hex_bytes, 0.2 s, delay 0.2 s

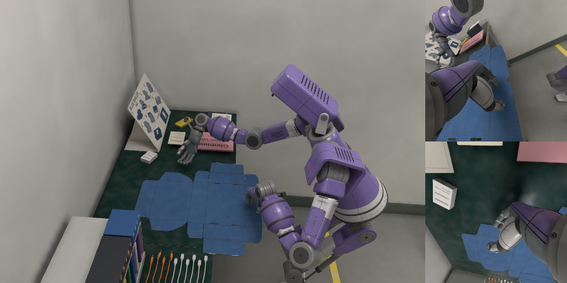R -117 1212 1563, -57 21 -80, 12 98 17, 42, tips 15 19 124, 21 75 126, 4 75 126, -12 75 122. L 246 1246 1264, 0 100 0, 22 0 -98, 42, tips 15 -18 124, 21 -75 126, 4 -76 126, -12 -76 122. Base. Camera 2065, 2 58 82, 100 -4 0

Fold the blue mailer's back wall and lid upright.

8008008008008008009278008008008008008008008008008008008008057FF7FF8008008008FA800800800800800800800800800800800800800800800
